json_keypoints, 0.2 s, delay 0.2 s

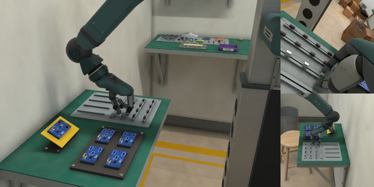R 75 -497 22, -11 2 -99, 8 100 2, 5, tips 15 33 124, 16 61 126, 6 44 74. Base. Camera 797 -257 427, -88 -22 -41, -25 97 0
{"arm": {"points": [88.3, -499.4, 141.1, 73.6, -509.0, 21.7, 75.5, -484.1, 22.1], "thumb": [14.9, 32.5, 124.1], "index": [15.6, 61.2, 125.8], "middle": [6.5, 43.7, 74.0]}, "base": [0.0, 0.0, 0.000]}

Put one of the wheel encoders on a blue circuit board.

{"arm": {"points": [88.2, -499.5, 141.2, 73.8, -506.5, 21.9, 75.3, -486.6, 22.2], "thumb": [15.0, 39.5, 124.2], "index": [16.8, 51.4, 125.1], "middle": [6.4, 43.6, 74.4]}}
